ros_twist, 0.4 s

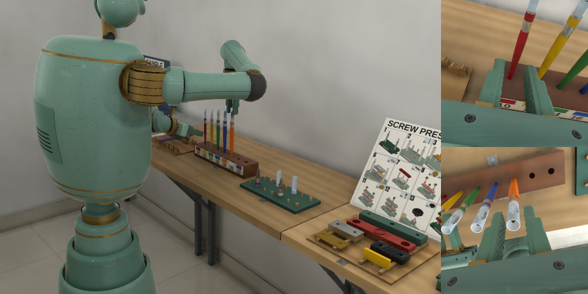R 507 -65 228, 0 0 -100, 1 -100 0, 24. L 472 106 107, 93 0 -36, 1 -100 0, 24. Base. Camera -523 -1304 647, 58 74 -33, 79 -62 1

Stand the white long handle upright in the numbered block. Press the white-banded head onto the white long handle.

right_twist: {linear: {x: 0.001, y: 0.001, z: 0.057}, angular: {x: 0.00, y: 0.00, z: 0.00}}
right_gripper: {position: 0.024}
left_twist: {linear: {x: -0.001, y: 0.021, z: -0.001}, angular: {x: 0.00, y: 0.00, z: 0.00}}
left_gripper: {position: 0.024}
cmd_vel: {linear: {x: 0.000, y: 0.000}, angular: {z: 0.000}}
